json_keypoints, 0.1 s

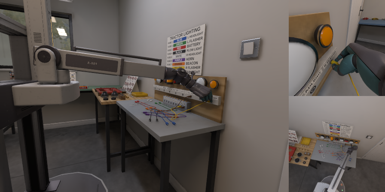R 903 -118 912, 60 21 -77, 33 -94 1, 0, tips 16 40 121, 16 64 122, 7 32 70, -8 28 64, -17 31 56. Base. Camera 334 -853 1074, 23 96 -17, 97 -23 2
{"arm": {"points": [831.4, -142.2, 1004.8, 899.8, -108.1, 911.8, 906.4, -127.0, 911.9], "thumb": [16.4, 40.4, 121.4], "index": [15.5, 63.7, 122.4], "middle": [6.6, 32.3, 69.8], "ring": [-7.6, 28.3, 63.6], "little": [-17.1, 30.9, 56.1]}, "base": [0.0, 0.0, 0.000]}

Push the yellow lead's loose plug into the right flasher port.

{"arm": {"points": [831.8, -143.9, 1004.8, 900.2, -109.5, 911.9, 906.9, -128.3, 912.0], "thumb": [16.8, 40.0, 121.3], "index": [15.7, 63.0, 122.2], "middle": [6.6, 32.0, 70.2], "ring": [-8.7, 28.3, 63.6], "little": [-16.0, 31.0, 56.4]}}
